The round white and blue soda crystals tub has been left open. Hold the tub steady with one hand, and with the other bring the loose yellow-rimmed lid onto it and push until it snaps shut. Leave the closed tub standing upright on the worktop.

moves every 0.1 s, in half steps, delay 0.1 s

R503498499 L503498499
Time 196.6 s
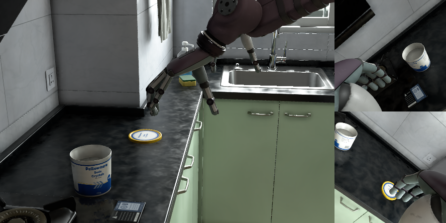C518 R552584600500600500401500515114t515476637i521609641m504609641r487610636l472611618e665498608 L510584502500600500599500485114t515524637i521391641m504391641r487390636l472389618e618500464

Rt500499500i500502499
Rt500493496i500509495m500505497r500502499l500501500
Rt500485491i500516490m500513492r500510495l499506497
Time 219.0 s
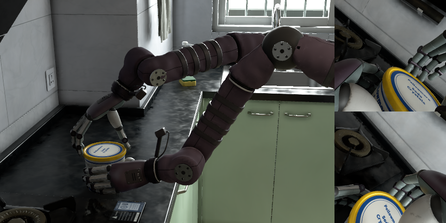C518 R457624540499600498403498475111t515478638i521603640m503604640r488598635l473599621e573563571 L458637538444531577581500558099t515519639i521404641m505405642r488406637l472407621e566551512

R504534500r500494501
R504538500t501542507
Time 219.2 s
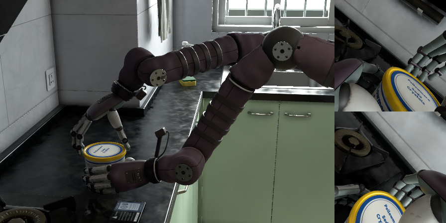C518 R457624541499600498403498475110t515478638i521603640m503604640r487598636l473599621e573563571 L458637538444531577581500558099t515518639i521404641m505405642r488406637l472407621e566551512

R504542500t500543507m500486500
hold
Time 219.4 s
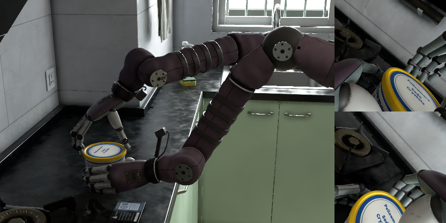C518 R457624541498600498403498475111t516478638i522603640m504604640r487598636l473599621e573563571 L458637538444531577581500558099t515518639i521404641m505405642r488406637l472407621e566551512

hold
hold
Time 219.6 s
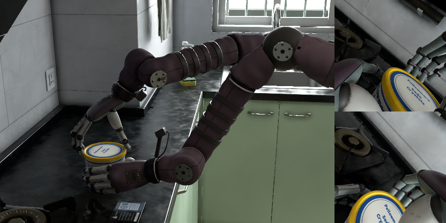C518 R456624541498600498403498475111t515477638i522603640m503603640r487597636l473599621e573564571 L458637538444531577581500558099t515518639i521404641m505405642r488406637l472407621e566551512

R504522500t500540507i499478501m501488500
R504506500t500534507i499482501m501490500r501496500
R504498500t500529507i499484502m501491501r501497500
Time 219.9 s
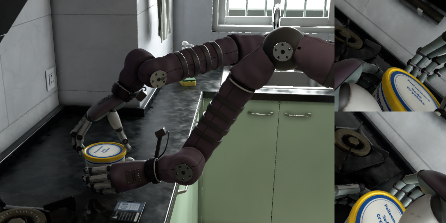C518 R457624541498600498403498475111t515477638i522603640m503603640r487597636l473599621e573564571 L458637538444531577581500558099t515519639i522404641m505405642r488406637l472407621e566551512

R504492500t500525506i499486501m500492500 Lt500483504m499507499
R504492500t500522506i499487502r500497500
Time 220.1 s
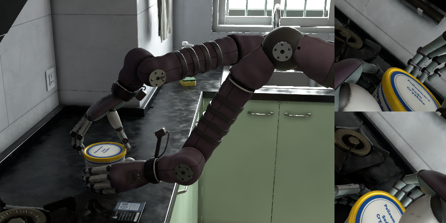C518 R457624541499600498403499475111t516478638i522603640m504604640r487598636l473599621e573564571 L458637538444531577581500558099t515519639i522404641m505405642r488406637l472407621e566551512

Rt500520505i499487501m500492500
Rt500519505i499488501
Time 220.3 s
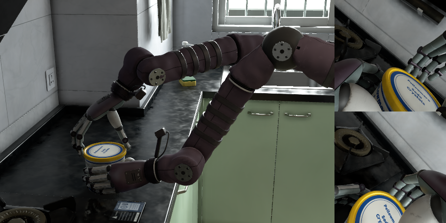C518 R457624541500600498403499475111t516478638i522604640m503604640r487598636l473599621e573564571 L457637538444531577581500558099t515519639i522404641m504405641r488406637l472407621e566551512

Rt499518505m501493500
Rt499517505
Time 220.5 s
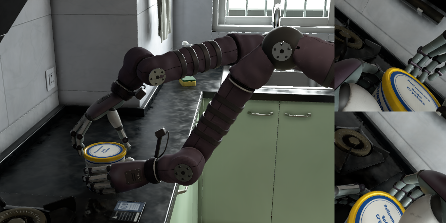C518 R457624541500600498403499475111t516478638i521604640m503604640r487598636l473599621e573563571 L458637538445531577581501558099t515519639i522404641m504405641r488406637l472407621e566551512

Ri499489501
Rt500513504i500492501m500495500r500498500 Lt500487503i499511500m500505499r500502500
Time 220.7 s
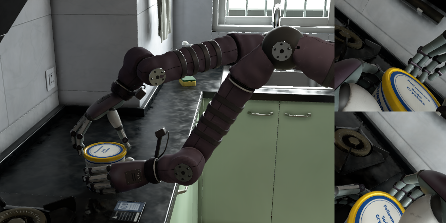C518 R457624541500600498403499475111t516477638i521603640m504604640r487597636l473599621e573563571 L458637538445531577581501558099t515519639i522404641m504405641r488406637l472407621e566551512

R504498500t500504501i500497500m500498500r500499500 Lt500496501i500504500m500502500r500501500
R504500500t500499500i500501500m500501500r500501500l500501500 Lt500501500i500499500m500499500r500499500l500499500
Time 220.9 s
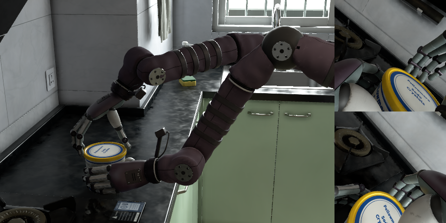C518 R457623541500600498403499475111t516477638i522603640m504604640r487597636l473599621e573563571 L458637538445531577581501558099t515519639i521404641m504405641r488406637l472407621e566551512

Rt500496498i500503500m500503500r500504500l500502500 Lt500503499i500497500m500497500r500496500l500496500
Rt500495497i500505500m500505500r500506500l500502501 Lt500504499i500495500m500495500r500494500
